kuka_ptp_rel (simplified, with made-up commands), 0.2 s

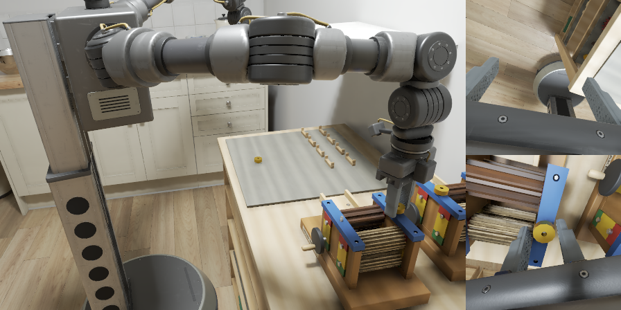R joints 102 55 -115 54 -81 15 163, 537 -615 155, 0 0 -100, 96 28 0, 34. L joints 118 34 -125 97 -69 21 149, 552 310 220, 0 0 -100, 0 -100 0, 110. Torso joints 742. Base. Camera 68 -1049 575, 27 85 -46, 95 -32 -5

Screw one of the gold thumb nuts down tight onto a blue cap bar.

R: PTP_REL {A1 0.70, A2 -0.12, A3 -1.73, A4 0.46, A5 0.82, A6 0.94, A7 -12.15}
